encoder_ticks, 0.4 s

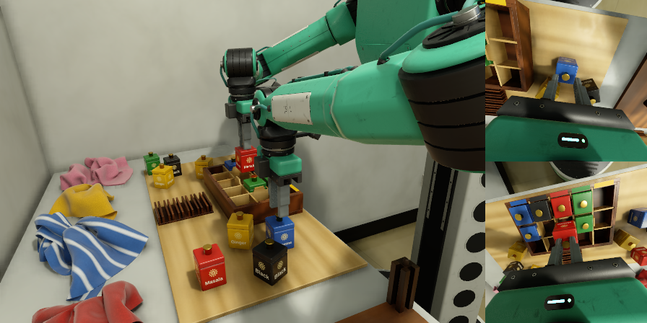R joints 62 27 -77 113 67 -99 64, 475 -57 930, 0 0 -100, -29 96 0, 15. L joints 68 48 -95 123 65 -80 92, 428 182 865, 0 -1 -100, -25 97 -1, 32. Torso joints 696. Base. Camera 527 753 1187, -5 -93 -35, -100 7 -6
2757,2359,1174,3332,2810,922,2779,15,2818,2595,962,3447,2789,1143,3097,32,696,0,0,2048

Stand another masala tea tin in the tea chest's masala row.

2757,2361,1174,3334,2810,922,2779,0,2818,2591,963,3446,2789,1141,3099,32,696,0,0,2048
